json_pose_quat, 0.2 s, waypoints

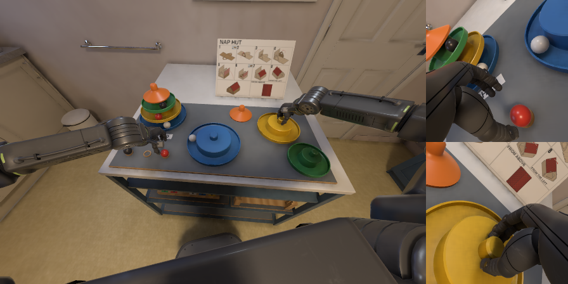R 546 -428 68, 0 0 -100, 98 -22 0, 25, tips 13 19 105, 20 58 106, 5 57 106, -8 34 56, -18 32 50. L 496 118 80, 0 0 -100, -96 26 0, 53, tips 13 -6 105, 20 -72 106, 6 -71 105, -9 -33 56, -18 -33 50. Base. Head -11 52. Camera 128 -16 525, 61 -12 -78, -20 -98 0
{"right": {"position": [0.546, -0.428, 0.068], "rotation": [0.001, -0.781, -0.625, -0.002], "gripper": 0.025, "thumb": [0.013, 0.019, 0.105], "index": [0.020, 0.058, 0.106], "middle": [0.005, 0.057, 0.106], "ring": [-0.008, 0.034, 0.056], "little": [-0.018, 0.032, 0.050]}, "left": {"position": [0.496, 0.118, 0.080], "rotation": [0.001, -0.607, 0.794, 0.002], "gripper": 0.053, "thumb": [0.013, -0.006, 0.105], "index": [0.020, -0.072, 0.106], "middle": [0.006, -0.071, 0.105], "ring": [-0.009, -0.033, 0.056], "little": [-0.018, -0.033, 0.050]}, "base": [0.000, 0.000, 0.000], "head": [-0.200, 0.899]}

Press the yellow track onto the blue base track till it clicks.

{"right": {"position": [0.547, -0.428, 0.074], "gripper": 0.011, "thumb": [0.013, 0.022, 0.104], "index": [0.019, 0.054, 0.105], "middle": [0.005, 0.055, 0.105], "ring": [-0.008, 0.035, 0.055], "little": [-0.018, 0.033, 0.051]}, "left": {"middle": [0.005, -0.072, 0.105]}}
